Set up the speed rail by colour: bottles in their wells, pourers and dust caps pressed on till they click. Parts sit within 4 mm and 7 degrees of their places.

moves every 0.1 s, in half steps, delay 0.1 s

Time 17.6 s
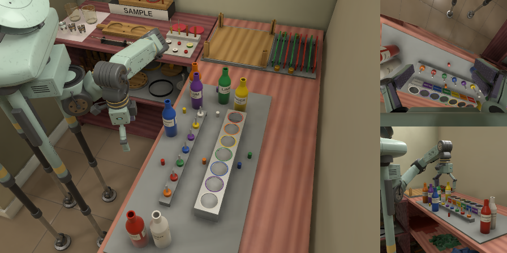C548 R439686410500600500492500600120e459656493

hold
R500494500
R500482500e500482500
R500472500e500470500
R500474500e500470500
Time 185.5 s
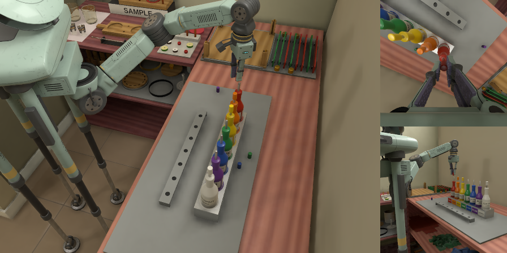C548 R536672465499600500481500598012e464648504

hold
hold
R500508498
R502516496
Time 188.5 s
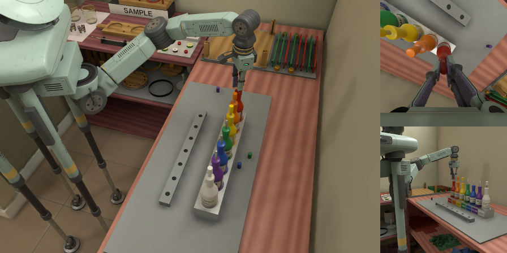C548 R537683464500600500481500598012e465653508

R500500500500500500520
hold
hold
hold
hold
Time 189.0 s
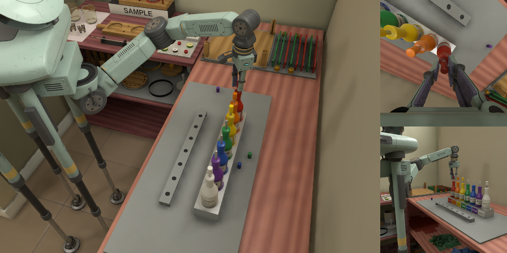C548 R537683464500600500481500598027e465653508

hold
hold
hold
R500484500
R500468500
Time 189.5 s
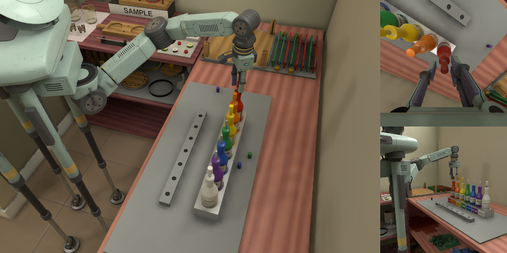C548 R537683464500600500481500598032e465653508

R498454504
R496452512
R493460528
R491472542
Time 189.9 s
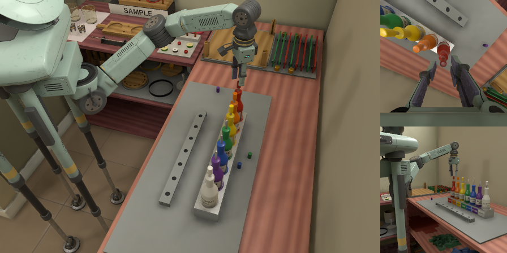C548 R536674466500600500481500598032e463648506

R490492558
R486514566
R484538573
R484554579
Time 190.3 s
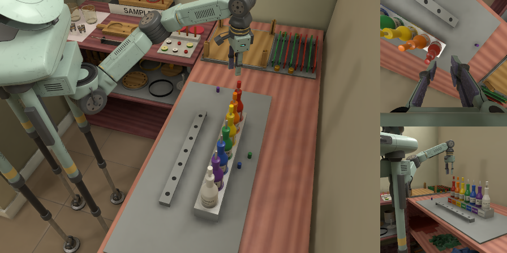C548 R533675481500600500481500598032e458650515

R484568577
R484578577e460536561
R486582570
R484584569
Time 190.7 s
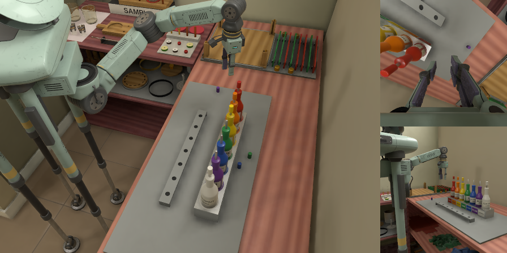C548 R530689495500600500481500598032e450658528

R486586564
R486592566
R488588562
R488588560
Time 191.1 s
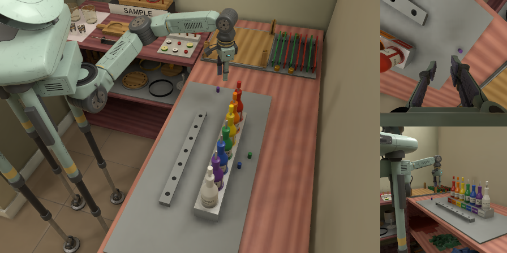C548 R527708510500600500481500598032e442669537

R488578552
R489572546
R493554534
R495534522
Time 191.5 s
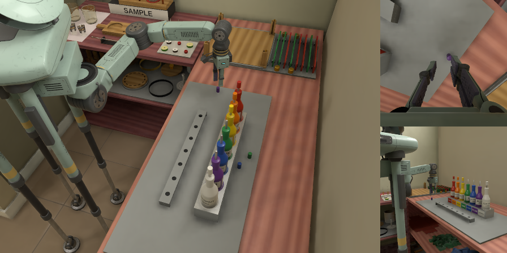C548 R524725521500600500481500598032e437677542

R496516512
hold
hold
hold
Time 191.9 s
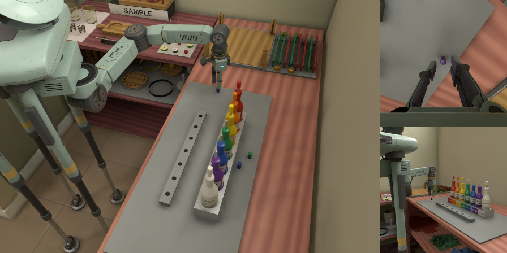C548 R524728523500600500481500598032e436678542

R502518498
R502534498
R500538500
R500532500
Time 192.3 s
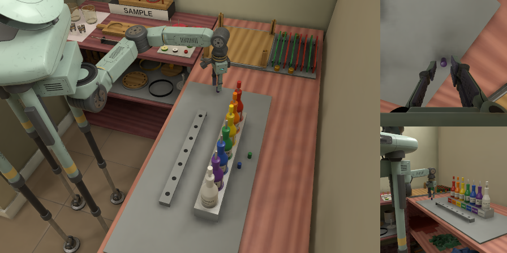C548 R524734523500600500481500598032e436681543

R500518500
hold
hold
R500500500500500500467
hold
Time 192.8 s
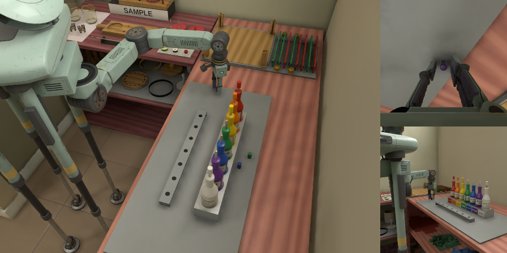C548 R524736523500600500481500598032e436682543

hold
hold
hold
hold
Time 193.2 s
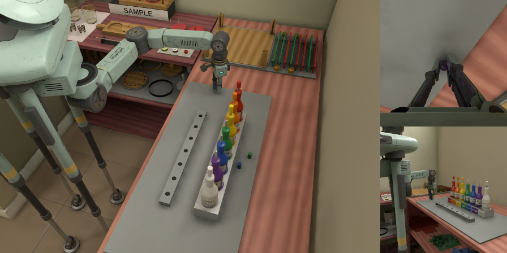C548 R524736523500600500481500598013e436682543

hold
hold
hold
hold
R500482500
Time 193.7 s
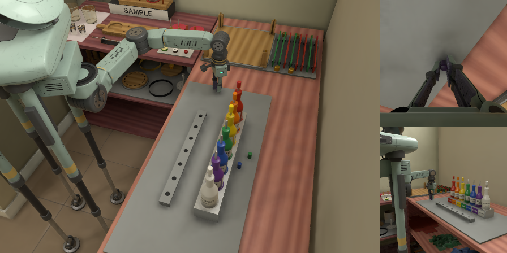C548 R524736523500600500481500598013e436682543

R498464496
R495450480500496500500
R493448458500490500500
R490442436500484500500
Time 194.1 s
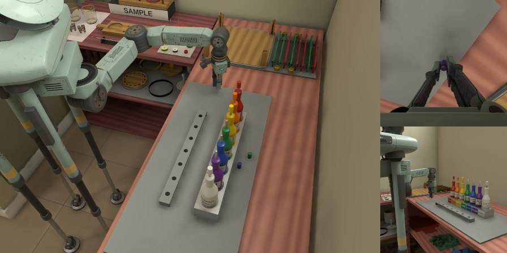C548 R523728520500600500479500598013e437677542

R486440424500480500500
R483438414500480500500
R483440408498478502500
R483444406498478502500
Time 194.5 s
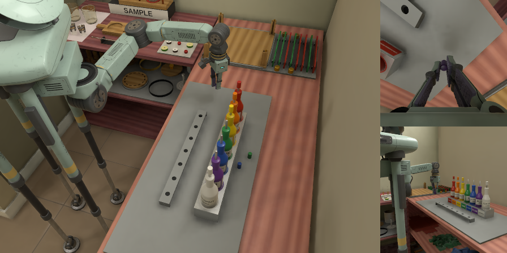C548 R521715503501600501465500594013e440669539

R483446406498478500500
R483446406500480500500
R483448404500480500500
R485448402500478500500
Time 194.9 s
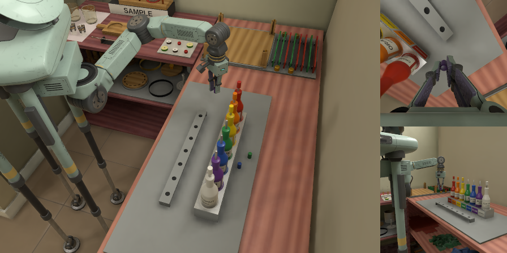C548 R517703482500600501451500587013e446660532

R485450400498478500500
R483452402498478500500
R483452400498478500500
R485452400498478500500
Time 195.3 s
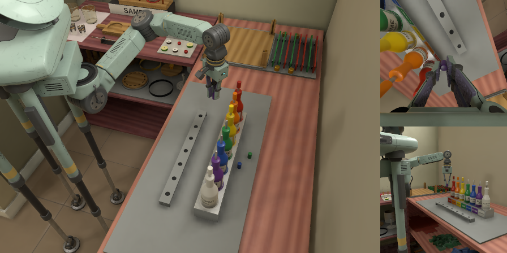C548 R514692461501600501437500577013e453651521

R485454400500480500500
R485456402500480500500
R485458400498478500500e538484431
R487460396498478500500e540490425
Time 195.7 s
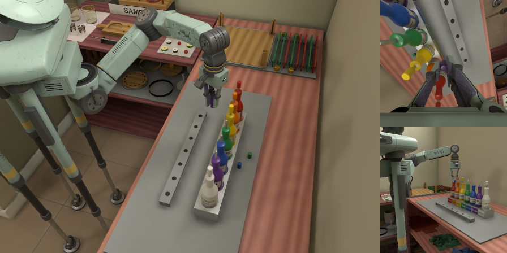C548 R511682439500600501425500566013e460644507

R489462396500478500500e536484419
R491464394500478500500e537492413
R493472394498480500500e533496411
R495480392498480500500e525490407
